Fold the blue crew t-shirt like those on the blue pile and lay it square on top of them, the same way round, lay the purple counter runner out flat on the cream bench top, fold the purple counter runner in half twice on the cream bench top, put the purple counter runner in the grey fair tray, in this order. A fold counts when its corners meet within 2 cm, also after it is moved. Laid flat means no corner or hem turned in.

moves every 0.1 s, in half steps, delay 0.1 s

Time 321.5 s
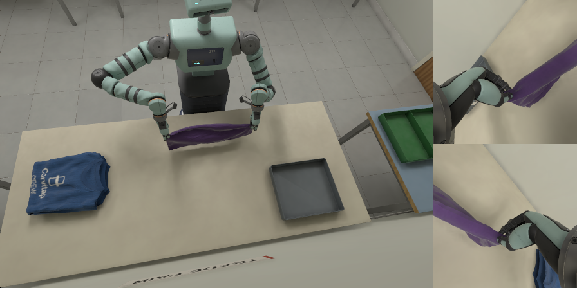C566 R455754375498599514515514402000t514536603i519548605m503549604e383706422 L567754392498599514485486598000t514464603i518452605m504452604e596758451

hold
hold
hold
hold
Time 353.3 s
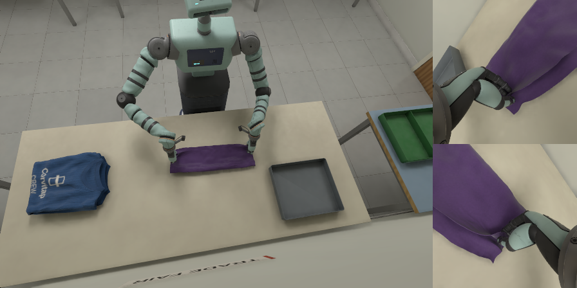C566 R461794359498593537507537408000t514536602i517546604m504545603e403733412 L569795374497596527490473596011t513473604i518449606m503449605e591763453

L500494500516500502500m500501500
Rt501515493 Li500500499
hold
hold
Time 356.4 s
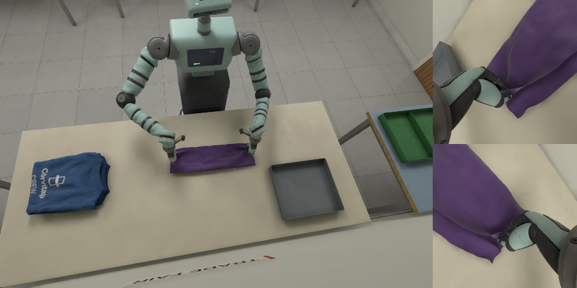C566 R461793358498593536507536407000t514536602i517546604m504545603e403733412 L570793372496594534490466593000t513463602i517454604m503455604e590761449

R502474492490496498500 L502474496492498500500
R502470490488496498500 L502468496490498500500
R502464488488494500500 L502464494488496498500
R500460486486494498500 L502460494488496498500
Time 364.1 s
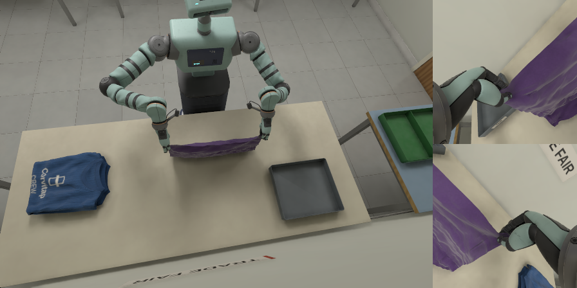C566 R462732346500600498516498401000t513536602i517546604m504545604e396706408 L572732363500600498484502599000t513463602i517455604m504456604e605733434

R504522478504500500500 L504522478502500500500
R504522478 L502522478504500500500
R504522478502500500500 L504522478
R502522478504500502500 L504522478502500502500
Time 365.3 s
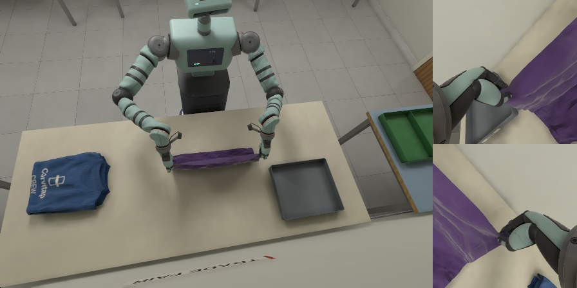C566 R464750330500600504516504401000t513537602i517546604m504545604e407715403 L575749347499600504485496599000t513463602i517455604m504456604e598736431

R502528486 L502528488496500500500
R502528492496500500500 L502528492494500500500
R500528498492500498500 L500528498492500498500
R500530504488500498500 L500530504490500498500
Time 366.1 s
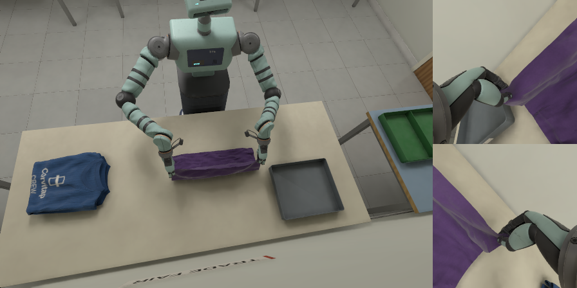C566 R464765328502599489515489402000t513536602i517546604m504545604e405727408 L575765345502599490485511598000t513463602i517455604m504456604e599747439

R498526528486500498500 L496528530484500498500
R498524530488500498500 L496524530488500500500
R496522532488500498500 L496522530490500500500
R496522532490500498500 L496522530490500498500
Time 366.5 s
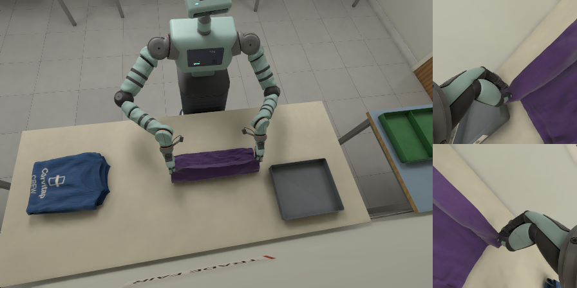C566 R464771333503598479515479403000t513536602i517546604m504545604e400732414 L574771351503598479485521597000t513463602i517455604m504456604e601753449

R496518530492500498500 L496518530490500498500
R496516528492500498500 L496516528492500498500
R496512524492500498500 L496512524492500500500
R498508520494500500500 L498510520494500500500
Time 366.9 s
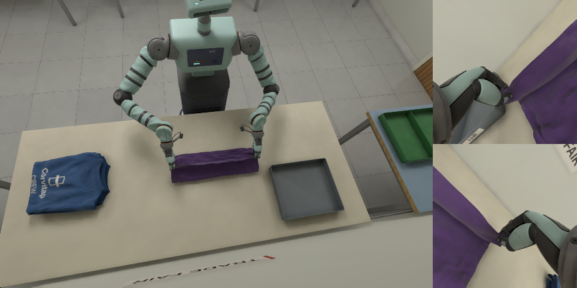C566 R463776339505596472514472405000t513536602i517546604m504545604e397737419 L573776356504596472485528595000t513463602i517455604m504456604e602758456

R498506516496500500500 L498506516496500500500
R498504510 L498504512
R500500506498500500500 L500500508498500500500
hold
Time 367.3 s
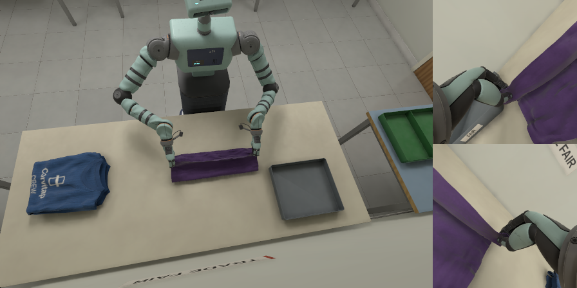C566 R462778342505595470514470406000t513536602i517546604m504545604e396738421 L573777359504595470485531594000t513463602i517455604m504456604e602759459

hold
hold
hold
R500498504498500500500 L500500504498500498500
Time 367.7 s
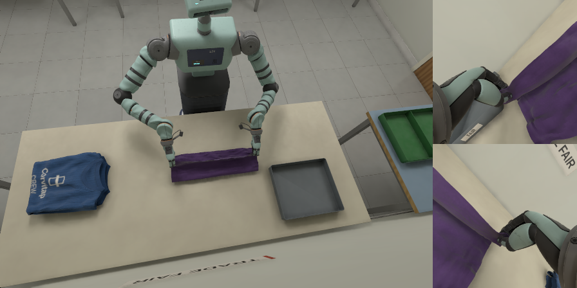C566 R462778342505595470514469406000t513536602i517546604m504545604e396738421 L573777359504595469485531594000t513463602i517455604m504456604e602759459

R498500506494500500500 L500502506494500498500
R498504510490500498500 L498502510490500498500
R498506514488500498500 L498504512488500498500
R498508518486500498500 L498508514486500498500
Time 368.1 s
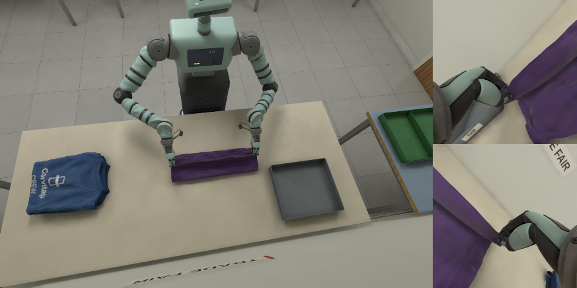C566 R462779343506593464514463408000t513536602i517546604m504545604e395741424 L573779361506593463486537592000t513463602i517455604m504456604e602761463

R498510518484500498500 L500510518484500498500
R498512520484500498500 L500512520484500498500
R498512522482500498500 L498514520484500498500
R498514522482500498500 L498516520482500498500
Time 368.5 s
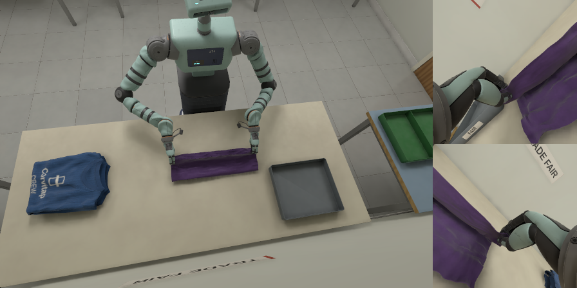C566 R462781346507588454514453413000t513536602i517546604m504545604e394745429 L573781364507588454486547587000t513463602i517455604m504456604e601763468

R498518524484500496500 L496518522484500498500
R496520524488500498500 L496520522488500498500
R496522526e498512522 L498522524
R496522524498500500500e498508518 L498524524498500500500
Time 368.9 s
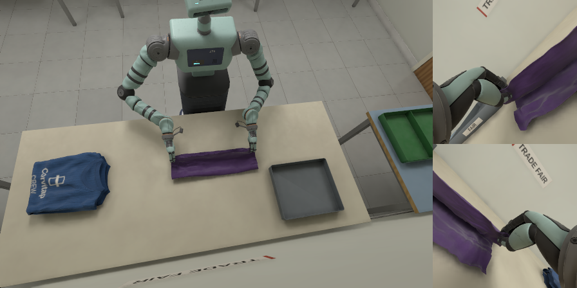C566 R461787352509583445513444418000t513536602i517546604m504545604e393752438 L572786368509583445487556582000t513463602i517455604m504456604e599768478

R496522524e498510518 L496522522
R498520520504500500500 L498520518504500500500
R498516516508500500500 L498516514508500502500
R498510510510500502500 L498512510510500502500
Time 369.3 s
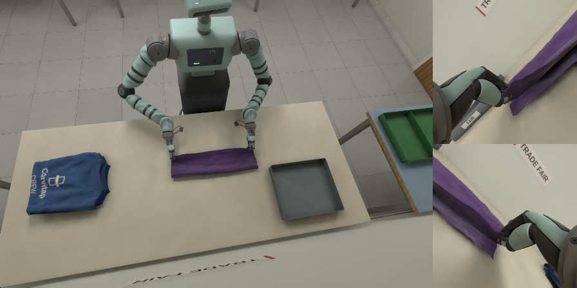C566 R460791356509584447513446417000t513536602i517546604m504545604e393753440 L571791372508584446487554583000t513463602i517455604m504456604e598769481

R500508508510500502500 L500508508510500500500
R500504506510500502500 L500504506510500500500
R500500504508500502500 L500500504508500502500
R500498502
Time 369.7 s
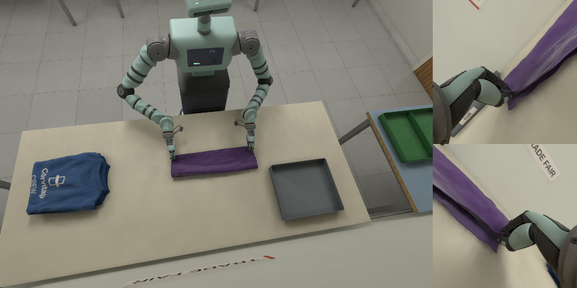C566 R460793357507588453514453413000t513537602i517546604m504545604e392752439 L571793373507588453486547587000t513463602i517455604m504456604e599768481

hold
hold
hold
R500498502504500500500 L500498500504500500500m500505498
R500498502510500500500t501510496i500492497m500499499 L500498500510500502500t501490496i500507497m500502499
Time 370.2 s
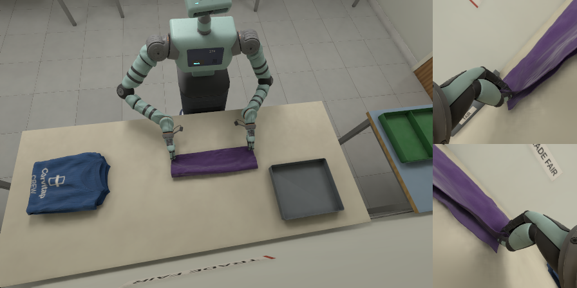C566 R460794357507589455514454412000t513537602i517546604m504545604e392752439 L571793373507589455486546588000t513463602i517455604m503456604e599768480

R500496502512500502500t500499500i500499499m500502500 L500498502512500502500t500501500i501500500m500497500
R500496502512500502500t499492502i501504501m500506502 L500498502512500502500t500508502i501496501m500494501
R500498502512500502500t499489502i500506501m500508502 L500496502512500502500t500512502i501493501m500492501
R500496502512500502500t500491502m500505501 L500496504512500500500t500510502m500495501
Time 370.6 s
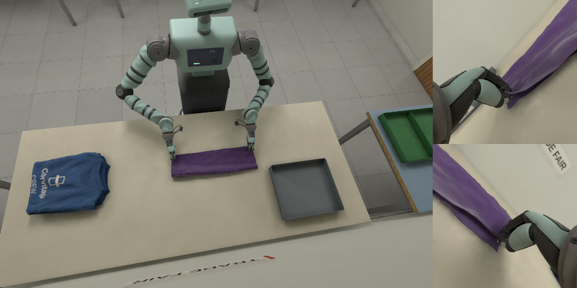C566 R460794358506593463514463408007t513530604i518549605m504550605e392749436 L571793374505593463486537592006t513469604i518451605m503450605e600767477

R500496504510500502500i500504500m500503500 L500496506510500500500i500496500m500496500
R498498510508500500500m500502500 L500496510506500502500i500498500
R498496514508500500500t500498500i500502500 L498496514508500502500t500502500i500498500m500498500e508494498
R498496516508500502500t500498500i500502500m500502500 L498498516510500502500i500498500m500498500
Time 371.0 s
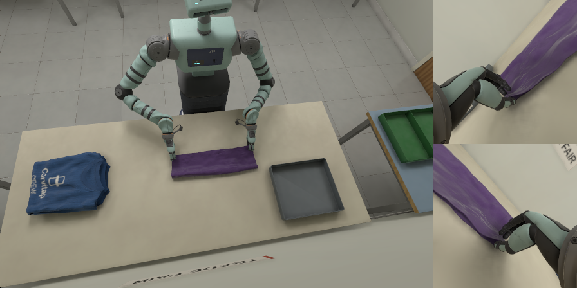C566 R460794359505595470514470406016t513525605i518553605m504554605e391748435 L571793376505595469485531594016t513475605i518446605m503446605e601766476

R498496518510500502500t500498500i500502500m500502500 L498498518510500502500t500502500i500498500m500498500
R498496518510500502500t500498500i500502500m500502500 L498496518510500502500t500502500i500498500m500498500
R498496518510500502500t500498500i500502500m500502500 L498496518510500502500t500502500i500498500m500498500
R498496518510500502500t500498500i500502500m500502500e494486492 L498498518510500500500t500502500i500498500m500498500
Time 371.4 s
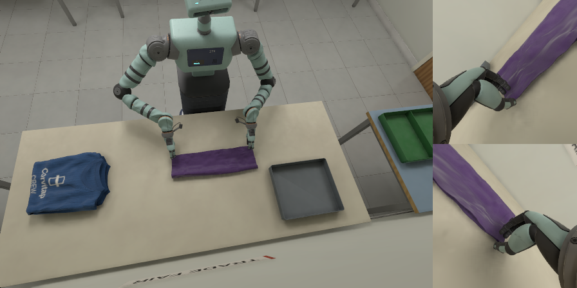C566 R459794363504597476515476404020t513523605i518556605m504556605e391746434 L570793379503597476485524596020t513477605i518444605m503444605e602765476

R498496516510500502500t500498500i500502500m500502500 L498496518512500500500t500502500i500498500m500498500
R498498516510500502500t500498500i500502500m500502500 L498496516510500502500t500502500i500498500m500498500
R498498516510500500500 L498498514508500502500
R498494512508500500500t500498500i500502500m500502500 L500496512508500500500t500502500i500498500m500498500
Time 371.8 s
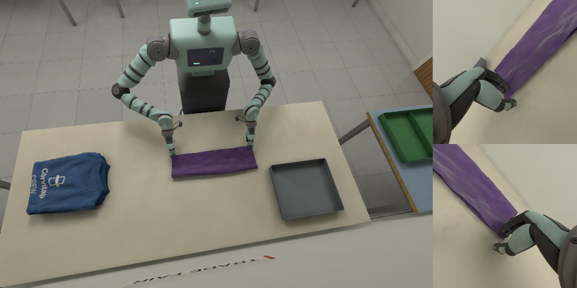C566 R459794367503599485515484402025t512521605i518558605m504558605e389744433 L570794383503599484485516598025t512479605i518442605m503442605e602765477

R498486506506500502500i500501500m500501500 L498486508506500500500i500499500m500499500
R500476504506500502500t500498500i500502500m500502500 L498474502506500502500t500502500i500498500m500498500
R502464502508500500500t500498500 L500464500508500502500
R500458502512500500500t500497500i500502500m500502500 L500458502510500502500t500502500i500498500m500498500
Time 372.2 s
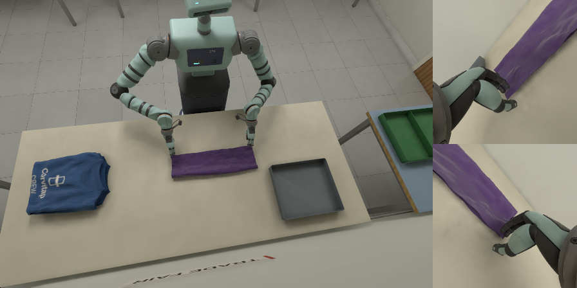C566 R458791368502599489515489402028t512519605i518560605m504560605e389742432 L569790384502599489485511598028t512481605i518440605m503440605e602765475

R500454502512500502500i500502500 L500456504512500502500t500502500
R500456502510500502500i500502500m500502500 L500456502512500500500t500503500i500498500m500498500
R500462502510500502500t501499500 L500462502510500500500
R500470502508500502500 L500470502508500502500
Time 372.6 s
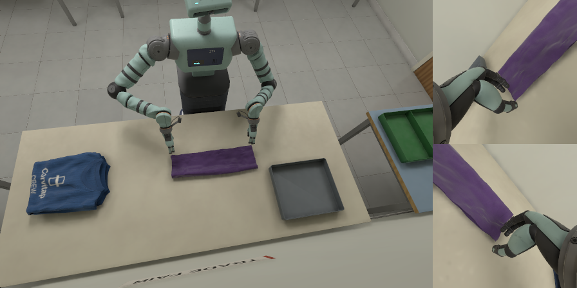C566 R458781368501600498515498401033t512517605i518562605m504562605e388735427 L569780384501600498485502599033t512484605i518438605m503438605e602763468

R500482502 L500482502
Rt500499500
hold
hold
R500496502
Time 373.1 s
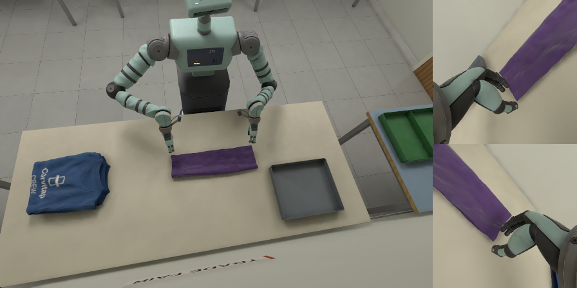C566 R458779368500600500515500401034t513516605i518563605m504563605e388734426 L569778384500600500485500599034t512484605i518437605m503437605e602763466

Re498500494 L500496502e506502492
R502496502e496504492 Le506510488
Re496510490 L500496500e502518486
R500492500e494512488 L502494500e502524482
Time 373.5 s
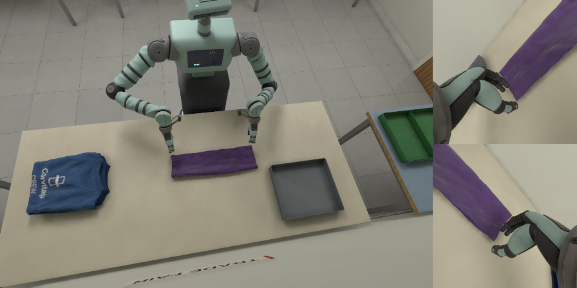C566 R458779368500600500515500401034t513516605i518563605m504563605e388734425 L569778384500600500485500599034t512484605i518437605m503437605e602764465

Re494514486 Le504528478
Re492516484 L500494502e504532474
Re494516482 Le504532470
Re494516482 Le506532468
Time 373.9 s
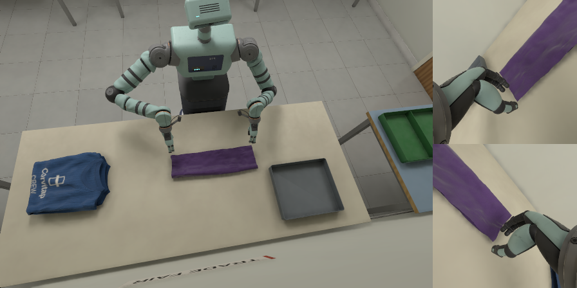C566 R458779368500600500515500401034t513516605i518563605m504563605e386738422 L569778384500600500485500599034t512484605i518437605m503437605e603772460

Re494516482 Le506532466
R500496502e494516482 Le508530464
Re494514482 L500496502e512526462
Re496512482 Le514520464
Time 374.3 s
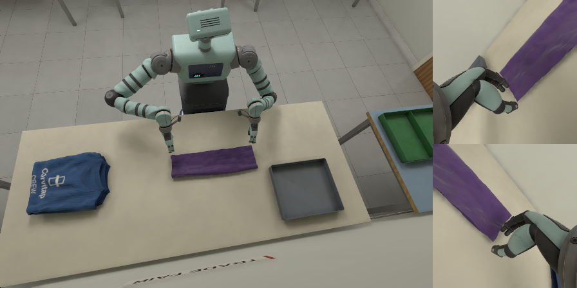C566 R458779368500600500515500401034t513516605i518563605m504563605e384741418 L569778384500600500485500599034t512484605i518437605m503437605e605778452

R500496502e496512484 L500498502e516514470
R500498502e498510488 Le514508476
Re500508492 L500498504e510504482
R500500504 Le506502490
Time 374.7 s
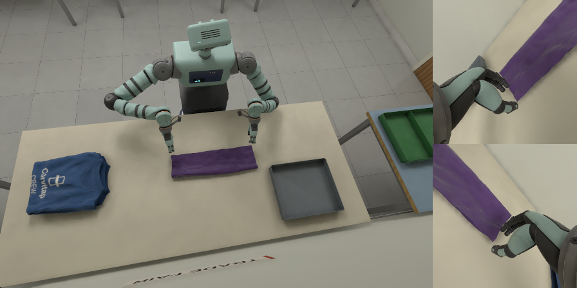C566 R458779368500600500515500401034t513516605i518563605m504563605e384743415 L569778384500600500485500599034t512484605i518437605m503437605e609780447

R500498502
L500498502
hold
hold
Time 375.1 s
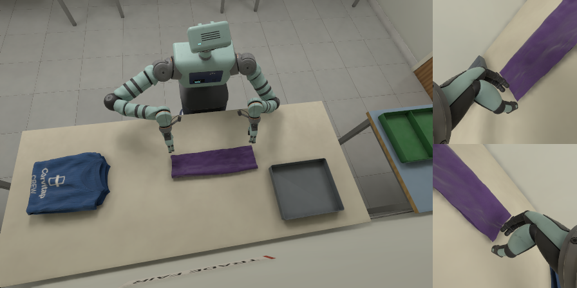C566 R458778368500600500515500401034t513516605i518563605m504563605e384743415 L569778384500600500485500599034t512484605i518437605m503437605e610780447

R500500502 L500500500500504500500
L500500498500508500500
L500500496500510500500
L500500494498514500500i500499500m500499500
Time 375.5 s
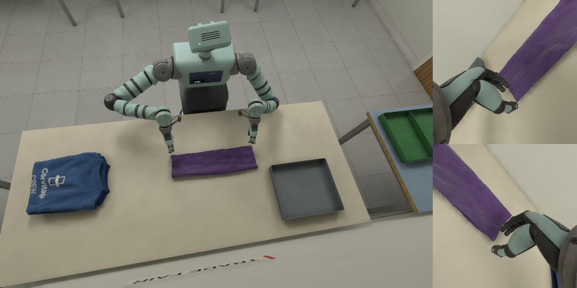C566 R458779368500600500515500401034t513516605i518563605m504563605e384743415 L569779384500600500489500599034t512484605i518437605m503437605e609781447

L500502492498520500500
L498502490500524500500t501501500i500499500m500499500
L500502488500526502500e482516502
L500502488498530502500t500502500i500499500m500499500e482518502
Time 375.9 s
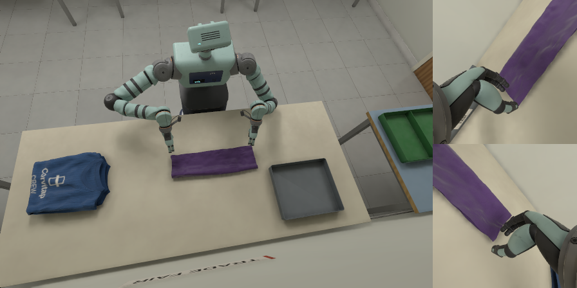C566 R458779368500600500515500401034t513516605i518563605m504563605e384743415 L569779381500600499504501600036t513485605i518436605m503436605e607783448

R500498502 L502498502500500500500
Lt500501500
hold
hold
hold
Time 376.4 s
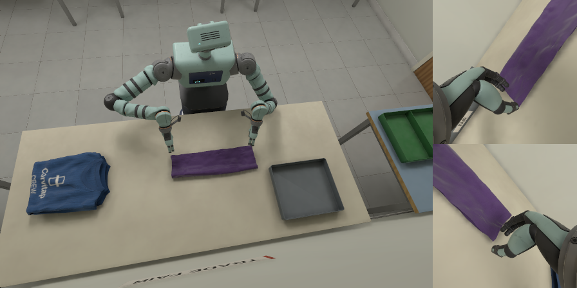C566 R458779368500600500515500401034t513516605i518563605m504563605e384743415 L569779381500600499505501600038t513486605i518436605m503436605e607783448

R502496502 Le504496498
L500496502e534468502
Le564434506
Le570418506
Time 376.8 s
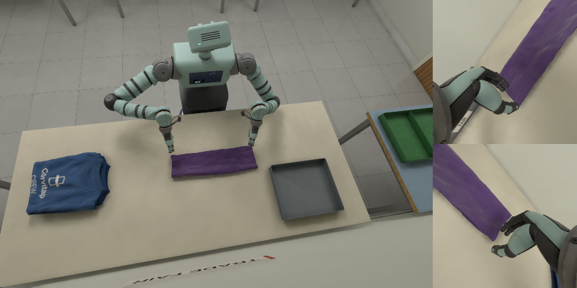C566 R458779368500600500515500401034t513516605i518563605m504563605e384743415 L569779381500600499505501600038t513486605i518436605m503436605e614776449

Le564412506
Le554408504
Le544406502
Le534408500
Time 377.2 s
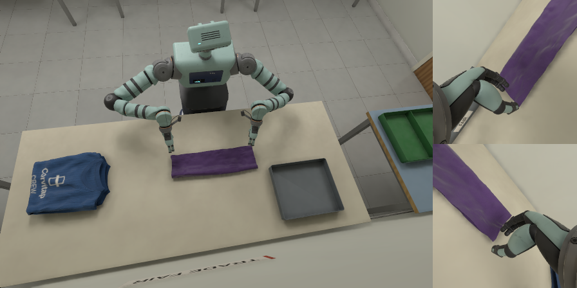C566 R458779368500600500515500401034t513516605i518563605m504563605e384743415 L569779381501600499504501600038t513486605i518436605m503436605e627755449

L500498502e522426498
Le510462498
hold
hold
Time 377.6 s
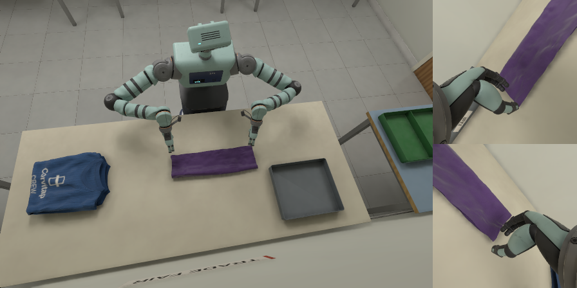C566 R458779368500600500515500401034t513516605i518563605m504563605e384743415 L569779381500600499504501600038t513486605i518436605m503436605e630745450

L500496500500504500500t500501500i500499500m500499500
L500498498500508500500t500506500i500494500m500494500
L500500496500514500500
L500502494498518500500
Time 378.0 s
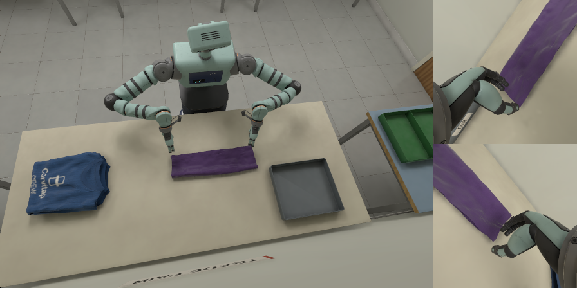C566 R458779368500600500515500401034t513516605i518563605m504563605e384743415 L569779380500600499511501599046t513490605i518431605m503431605e630745450

L500502490498520502500
L498502488500524502500
L500502488498528500500
L500502488498530500500
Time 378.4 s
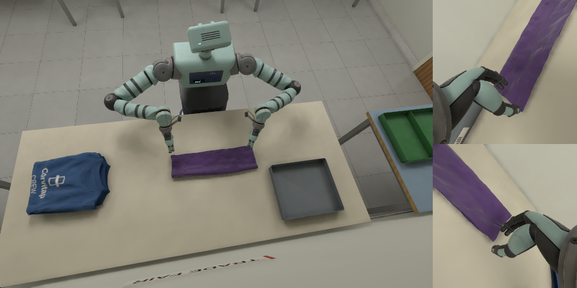C566 R458779368500600500515500401034t513516605i518563605m504563605e384743415 L569780377499600499529502596049t513492605i518430605m503430605e630747451

L500502486498532502500
L498502486498532502500
L498502486500530500500
L500502486500530500500
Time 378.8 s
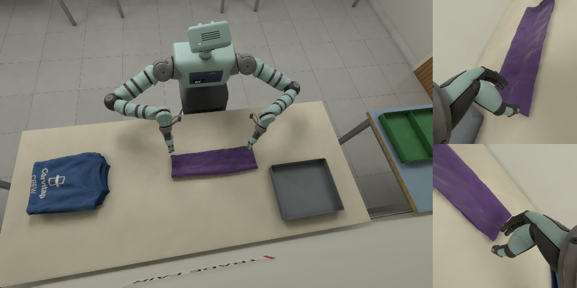C566 R458779368500600500515500401034t513516605i518563605m504563605e384743415 L569781374498600498548502588049t513492605i518430605m503430605e630748451

L500504488498532500500
L500502488498532500500
L498502486498530502500
L498502486498530500500
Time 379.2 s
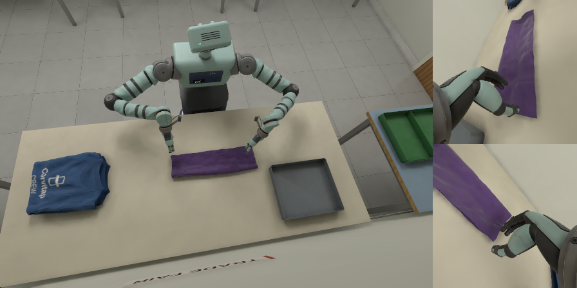C566 R458779368500600500515500401034t513516605i518563605m504563605e384743415 L569783371497600498568503574049t513492605i518430605m503430605e628750448

L498502486500532500500
L500504486500532500500
L500502486498530500500
L500502488498530500500
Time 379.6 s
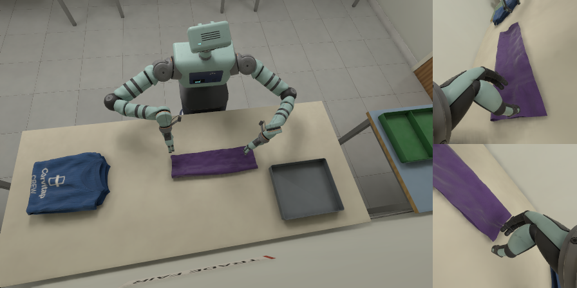C566 R458779368500600500515500401034t513516605i518563605m504563605e384743415 L569784367496600499585504553049t513492605i518430605m503430605e624753442

L498502488498530502500
L498502486498530502500
L500502486500530500500
L500502490500526500500
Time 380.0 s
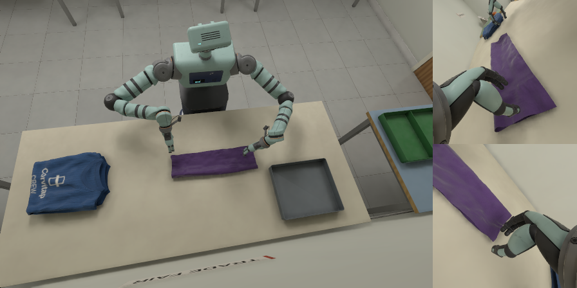C566 R458779368500600500515500401034t513516605i518563605m504563605e384743415 L569785364495600499595505532049t513492605i518430605m503430605e620754436

L498502492498522500500
L498500494498518500500
L500498494500514500500
L502498496500510498500
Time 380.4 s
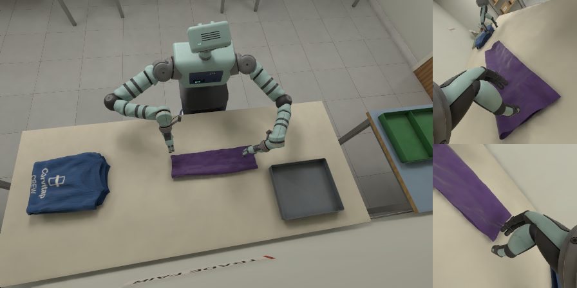C566 R458779368500600500515500401034t513516605i518563605m504563605e384743415 L569786361494600499598506517049t513492605i518430605m503430605e616754432

L500498500
hold
L500498502500500500500
hold
hold
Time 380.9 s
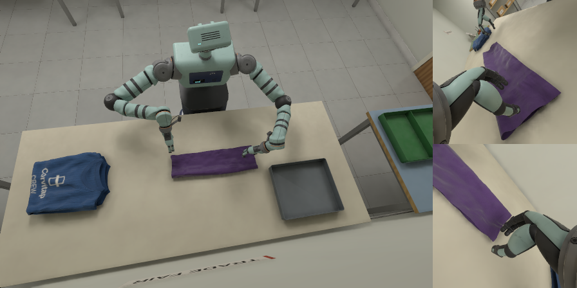C566 R458779368500600500515500401034t513516605i518563605m504563605e384743415 L569786361495600499599505515049t513492605i518430605m503430605e616754431

L498502502
L498506504
L500510504
L500514504
L498516504
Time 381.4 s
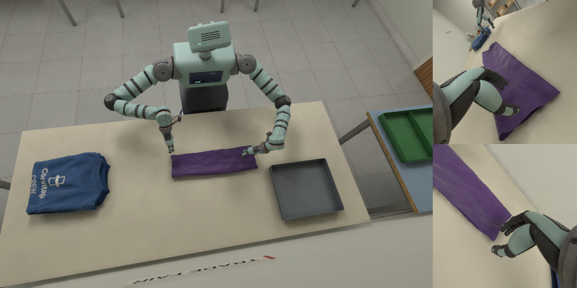C566 R458779368500600500515500401034t513516605i518563605m504563605e384743415 L568788361495600499599505515049t513492605i518430605m503430605e616756431

L498514502
L498512502
L498510504
L500506504
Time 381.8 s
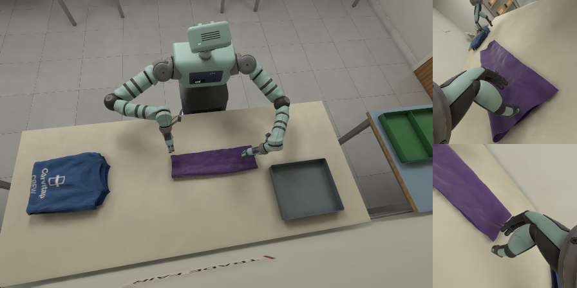C566 R458779368500600500515500401034t513516605i518563605m504563605e384743415 L568792361495600499599505515049t513492605i518430605m503430605e615758432

L500504502
L500504502
L500504502
L500504502
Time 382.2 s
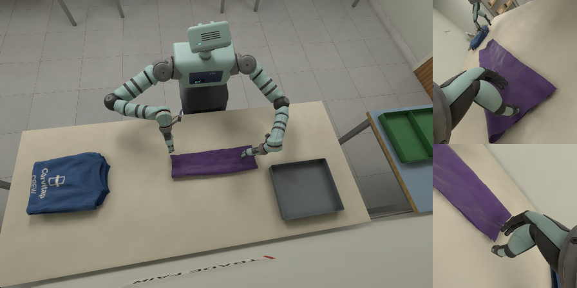C566 R458779368500600500515500401034t513516605i518563605m504563605e384743415 L568794362495600499599505515049t513492605i518430605m503430605e615758432

L500506502
L500506502
L500504502
hold
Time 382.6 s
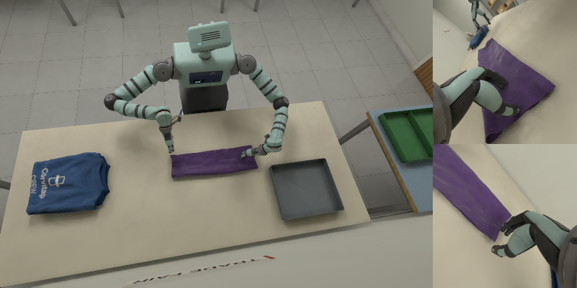C566 R458779368500600500515500401034t513516605i518563605m504563605e384743415 L568795362495600499599505515049t513492605i518430605m503430605e614759432

hold
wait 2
L500502502500500500500
L500502502500500498500
L500502502500500496500
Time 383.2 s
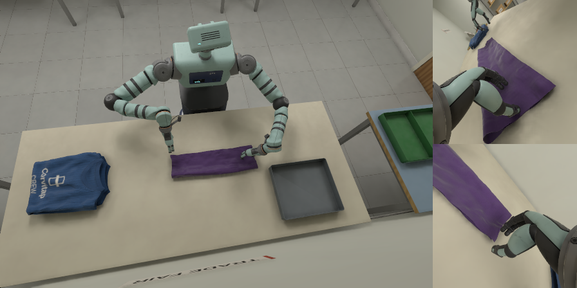C566 R458779368500600500515500401034t513516605i518563605m504563605e384743415 L568796361496600499599504515050t513492605i518430605m503430605e614759432

L500504502t500498500i500501500
L498502502500500498500m500502500
L498502502t500496500i500503500m500503500
L498502502t500493500m500501500
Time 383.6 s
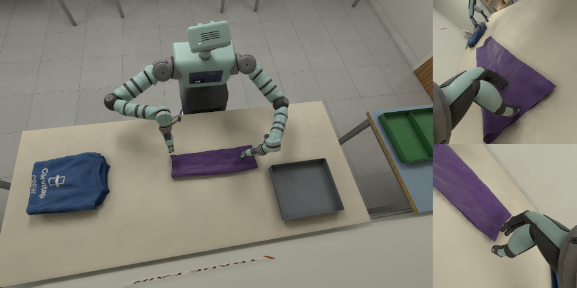C566 R458779368500600500515500401034t513516605i518563605m504563605e384743415 L568796362499600500599501515049t512492604i518431605m503431605e614759431

L496502502t501485498i499508499m500503499
L496502500t502476496i499513498m500506498
L496502500t502477496i499513498m501508499
L496500502t501482496i500511498m501509499
